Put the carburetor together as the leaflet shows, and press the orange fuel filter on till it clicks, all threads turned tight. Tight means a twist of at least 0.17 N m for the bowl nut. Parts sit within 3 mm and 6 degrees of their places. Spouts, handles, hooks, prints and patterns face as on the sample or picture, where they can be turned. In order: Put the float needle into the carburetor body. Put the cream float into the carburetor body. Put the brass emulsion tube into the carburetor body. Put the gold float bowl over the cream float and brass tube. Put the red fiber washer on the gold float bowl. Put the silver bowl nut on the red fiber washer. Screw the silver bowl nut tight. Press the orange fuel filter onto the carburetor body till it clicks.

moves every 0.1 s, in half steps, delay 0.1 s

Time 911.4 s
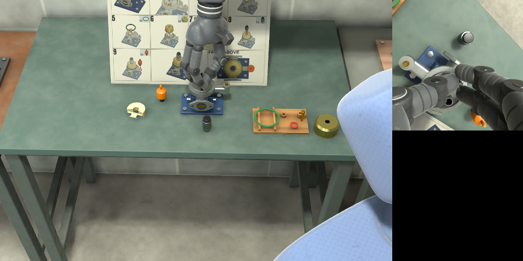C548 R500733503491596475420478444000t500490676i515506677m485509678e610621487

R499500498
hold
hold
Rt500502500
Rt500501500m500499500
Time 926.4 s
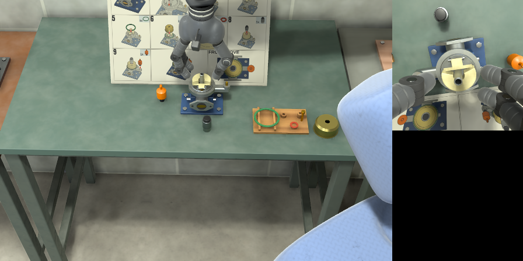C548 R499729508500600500403500524053t500461677i515537678m485537678e603614483

R556464485500502503500t500512500i500488500m500488500
R585490478t500512500i500488500m500488500e596494507
R604510477499500506500t500502500i500498500m500499500e612504508
R603520475498500504500t500505499i500496499m500496499e615512509
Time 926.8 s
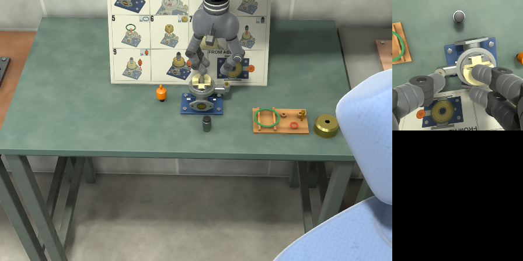C548 R513725505498600500403498525024t500476677i515523678m485523678e621612483

R603526473498502504500t500505500i500495500m500495500e615522509
R602526474498502504500t500504499i500497499m500497499e612524506
R603526473t500502500i500498500m500498500e613526500
R605524474497500502500t500501500i500499500e611528494
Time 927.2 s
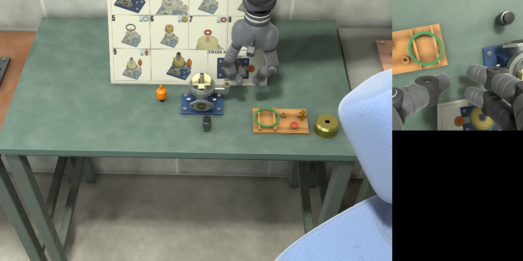C548 R532730500494600499404495526017t500480676i515520678m485520678e640615484

R603524473498500504500t500504499i500497499m500497499e612528488
R600524475498500504500t500499500i500500501m500501500e612530484
R593526475t500502500i500498500m500498500e602532484
R579528480498502501500t500499501i500499501m500499501e586534485
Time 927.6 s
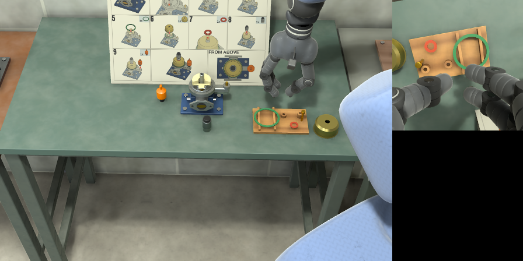C548 R556736494491600498404492526014t500482676i515518678m485519677e669622480

R549526487t500501500i500499499m500499500e557528494
R524526493t500499500i500499500m500499500e526522501
R505516497e508512504
Re504506502
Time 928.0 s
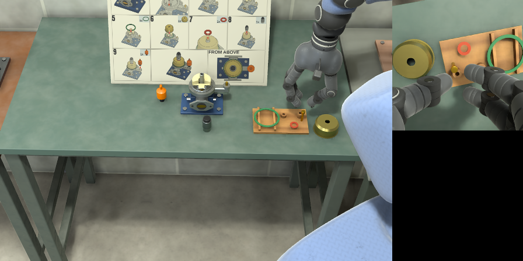C548 R565742492490599498404491527013t500482676i515517678m485518678e676626480

R498498497500500500500
hold
R500500497
R500508497
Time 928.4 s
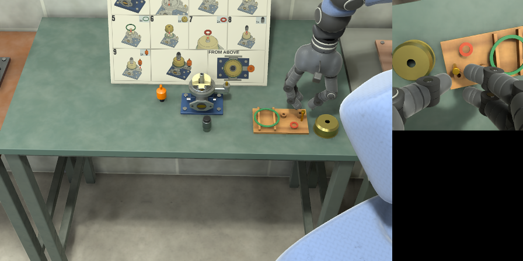C548 R565743492490599497404491527013t500481676i515517678m485517678e676626480

R500518497500498500500
R499522498
R499522498
R499516498
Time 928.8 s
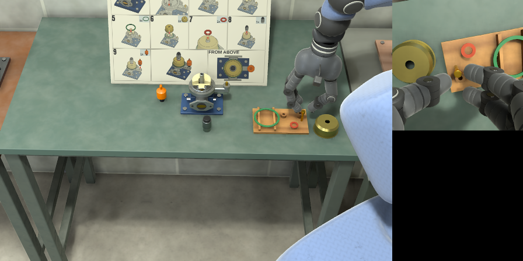C548 R566747492490599497404491526013t500481676i515517678m485517678e676629481

R498512497
hold
hold
R499498498
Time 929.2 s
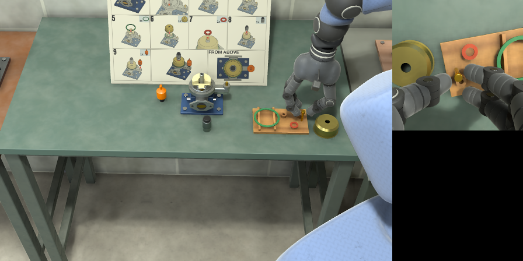C548 R565749492490599497404491526013t500481676i515517678m485517678e676630482

hold
Rt500503500i500496500m500497500
Rt500504500i500495500m500496500
Ri500495500
Rt500504500i500495500m500496500
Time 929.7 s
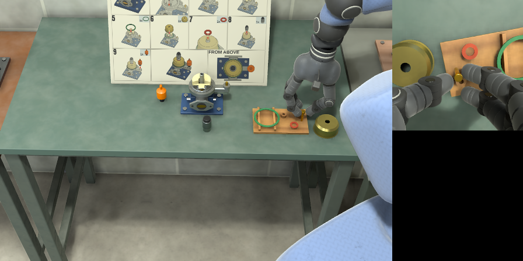C548 R566749492490599497404491526006t500485676i515513678m485514678e676630482

Rt500504500i500495500m500496500
Rt500499501i500500499
Rt500498500i500500499m500496500
Rm500496501
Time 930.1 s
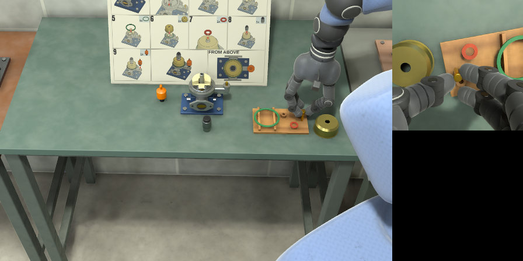C548 R566749492490599497404491526004t500484677i515512678m485510678e676630482

Rt500503499i500499500m500501500
Rt500506498i500496499m500500499
hold
hold
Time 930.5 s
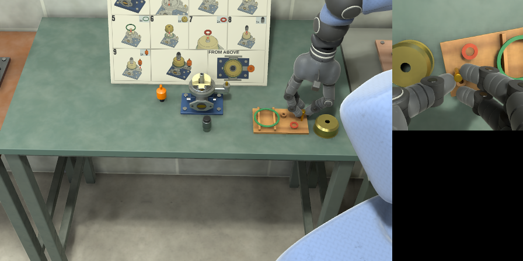C548 R566749492490599497404491526001t500487676i515512678m485509677e676630482

R500492497
R499482498t500502499e508492494
R498464497e509482489
R492446499e502474486
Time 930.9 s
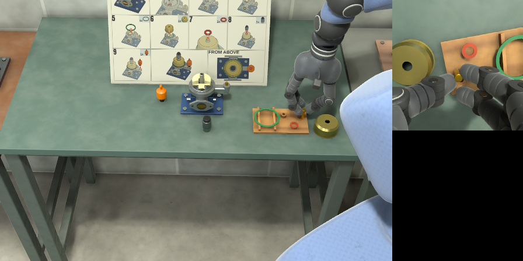C548 R566746492490599497404491526001t500487676i515512678m485509677e676628481

R471432504e486468491
R445428512e460464499
R422440519e434466508
R408456522e420474516
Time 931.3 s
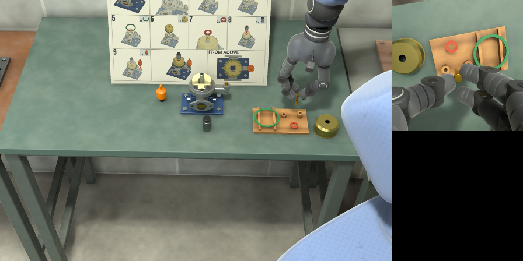C548 R558734494490599497404491526001t500487676i515512678m485509677e672622479

R403466523498500501500e414482517
R403468523e416484516
R405468522e413486513
R405468522e412490511
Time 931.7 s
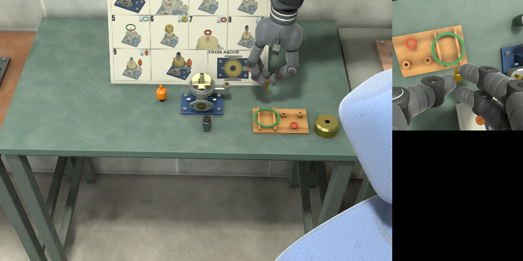C548 R539727500490599496404491526001t500487676i515512678m485509677e654616482

R403468523e410490508
R403468523e410492505
R403468523e408492502
R405470522e411494500
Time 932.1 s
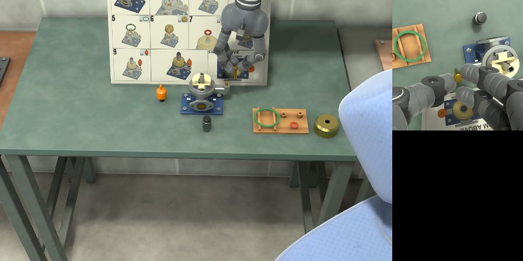C548 R516720506490599496404491526001t500487676i515512678m485509677e629612483

R414474520
R427482515
R453500509
R476512505t500502500i500495498
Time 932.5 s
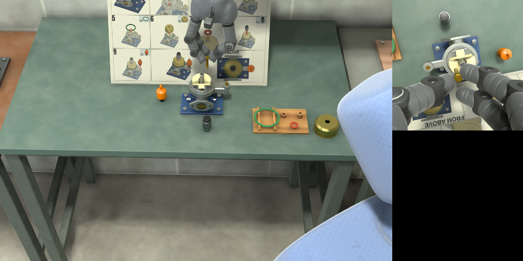C548 R502716509490599496404491526001t500487676i515512678m485509677e616611483

R491512501
hold
hold
hold
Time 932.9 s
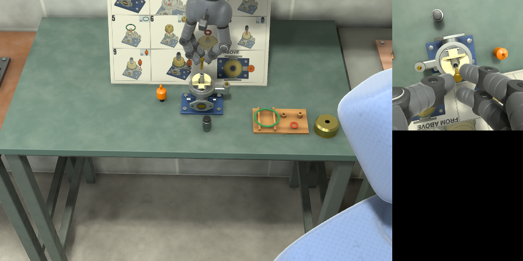C548 R500719510489599497404491526001t500486677i515511678m485509677e613613484

R499504496
R499512496502502499500
R499514496
R499510496
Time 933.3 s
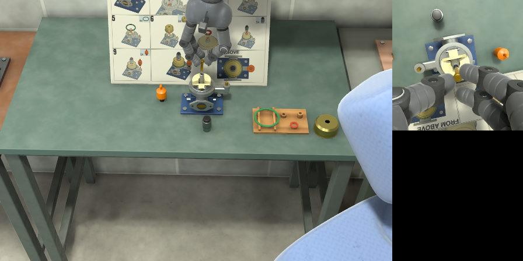C548 R500720510490599497404491527001t500486677i515511678m485509677e613614484

R499504496
hold
hold
hold
R497502500
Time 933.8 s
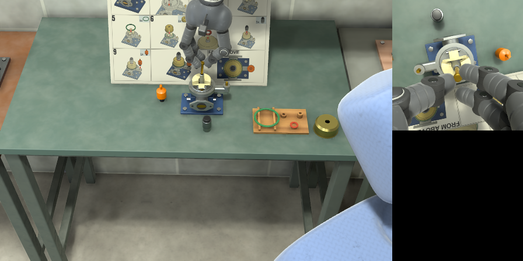C548 R500722510490599497404491527001t500486677i515511678m485509677e613615484

R497506500500498500500
R499512498
R499514498e495508503
R498522497
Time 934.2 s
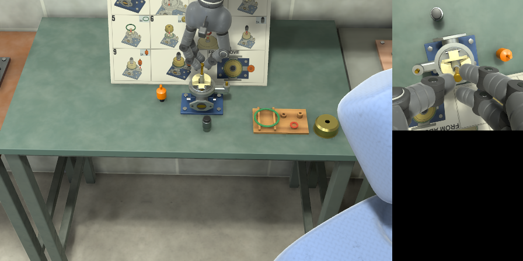C548 R500724510490599497404491526001t500486677i515511678m485509677e613616485

R497526495
R499526496
R499518498
R499510498
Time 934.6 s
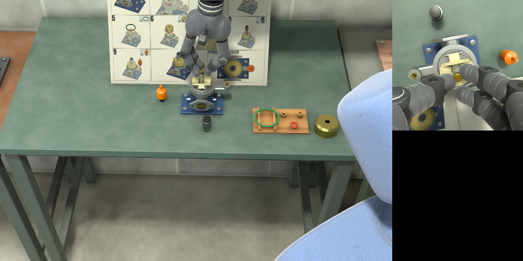C548 R500730510490599497404491526001t500486677i515511678m485509677e612619487

hold
hold
hold
Rt500502499i500498499
Rt500499500i500499500
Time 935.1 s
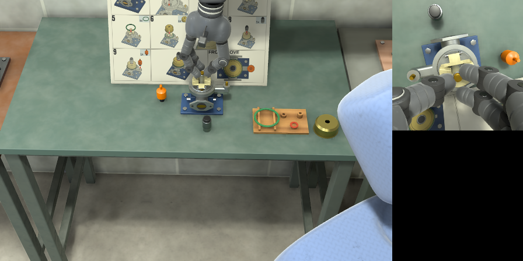C548 R500730510490599497404491526001t500486677i515511678m485509677e612619487

Rt500498500i500502500m500502500
Rt500497500i500503500m500503500
Rt500496500i500504500m500505500
Rt500493500i500508500m500509501
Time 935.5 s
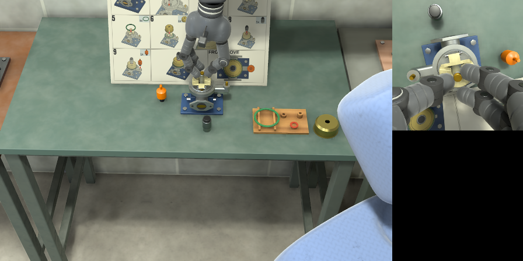C548 R500730510490599497404491526005t500484677i515513678m485510677e612619487

Rt500485500i500515500m500517501
Rt500479500i500522500m500523501
R498496497t500476500i500525500m500527500
hold
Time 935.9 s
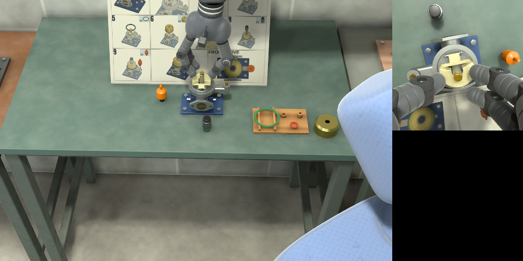C548 R500730510490599497404491526042t500466677i515531678m485530678e612619487

hold
Ri500504500
Ri500502500
hold
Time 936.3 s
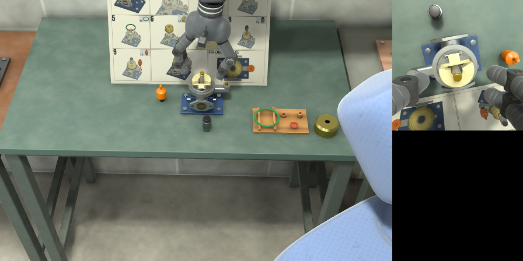C548 R500730510490599497404491526070t500453677i515545678m485546678e612619487

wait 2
R500492497
R500484497
R505470494
R515456490499500498500e511476487
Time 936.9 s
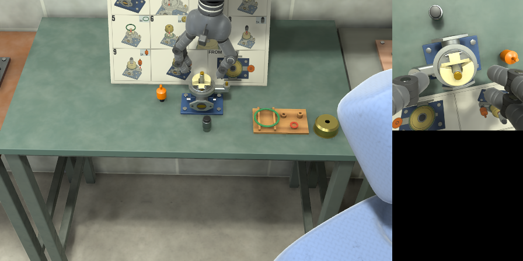C548 R500727510490599497404491526070t500453677i515546678m485546678e613618486

R538462480500502497500e529472486
R565488468501502494500
R586516458503500493500
R592526456503500493500
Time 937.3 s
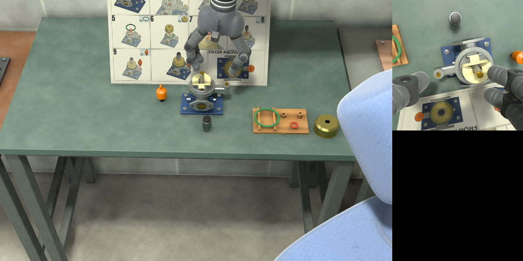C548 R513725504492600498404493527070t500453677i515546678m485546678e623613484

R590528457501500492500e567504501
R588528459501502492500e563504499
R585536457500502493500e557510501
R578550461500500493500
